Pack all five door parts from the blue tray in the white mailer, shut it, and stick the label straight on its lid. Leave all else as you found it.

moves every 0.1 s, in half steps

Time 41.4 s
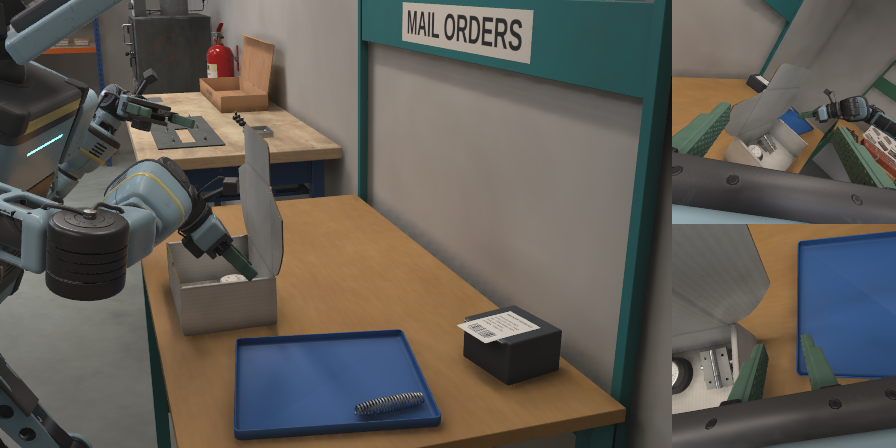C517 R461619562561577519530500405037e418578475 L408570681571507430435469431110e321623696

R557510410501500494500e451496428
R564516414502500492500e454500441
R567518419502500492500e461500454
R572518424502502492500
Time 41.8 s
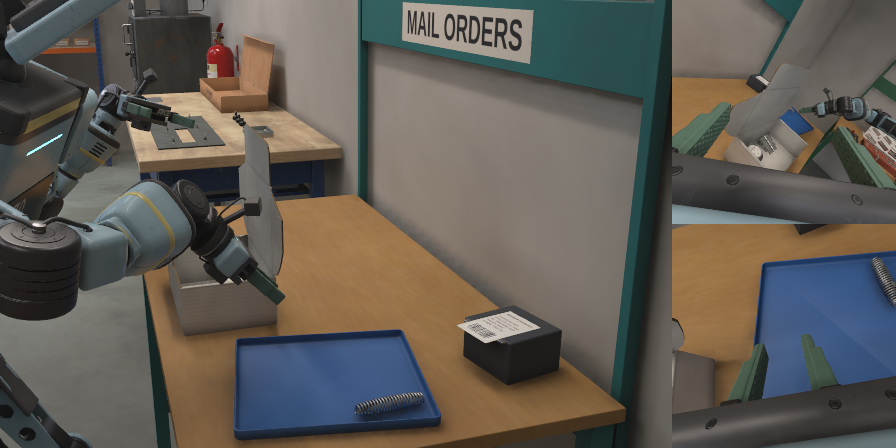C517 R474622543565574520530500405037e408577462 L408570680571507430435469431110e321623696

R574518426502500492500
R574520424502500492500
R574520424504500493500
R574518426504500493500e492498492
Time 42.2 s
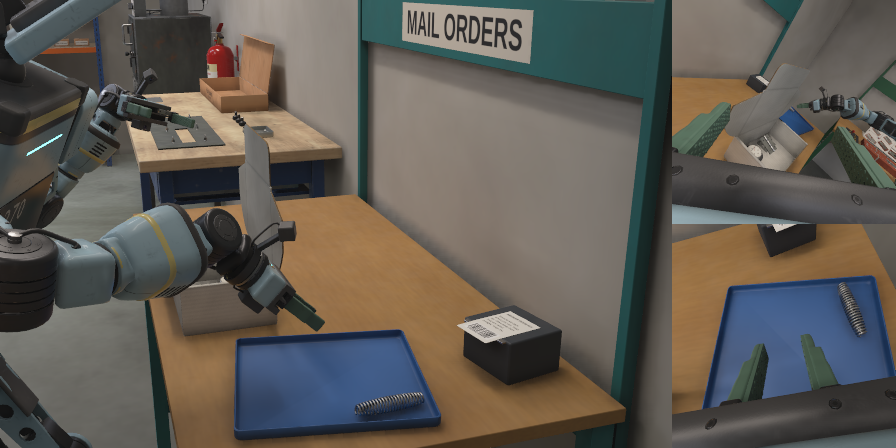C517 R490627527568570521530500405037e403578457 L408570680571507430435469431110e321623696

R574520426502500492500
R576522427502500492500
R572534436501500494500
R566548451501500494500
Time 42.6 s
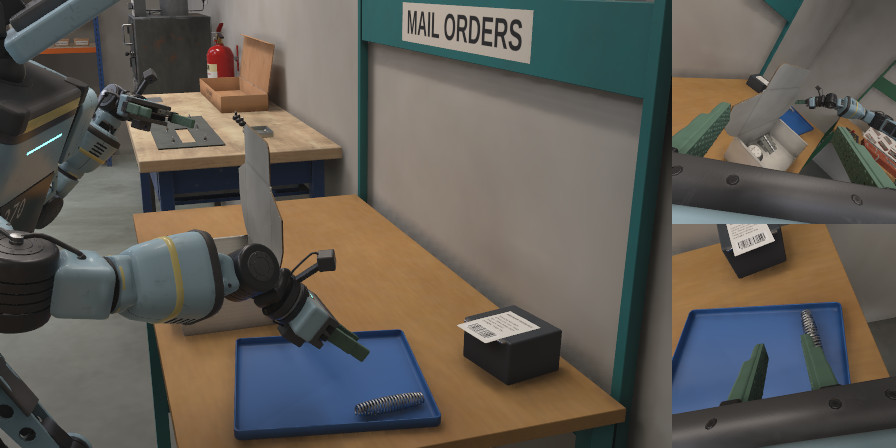C517 R507632512572566523530500405037e404579458 L408570680571507430435469431110e321623695

R550556470
R534552487
R517534498
R506518501
